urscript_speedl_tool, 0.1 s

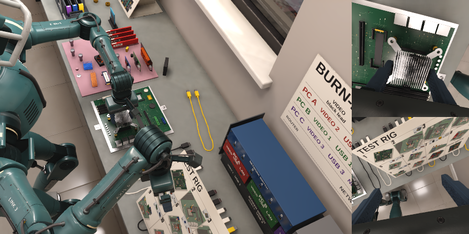R 54 807 382, 17 98 4, 22 0 -98, 110. L -88 1106 798, 0 100 1, -91 1 -41, 63. Base. Camera 1170, 9 80 59, 99 -11 0

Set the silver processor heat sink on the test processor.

speedl(in_tool([0.000, 0.000, 0.000, 0.00, 0.00, 0.00]), a=5) # right
rq_move(0) # right
speedl(in_tool([0.001, 0.001, 0.021, 0.00, 0.00, 0.00]), a=5) # left
rq_move(132) # left
set_base([0.000, 0.000, 0.00])
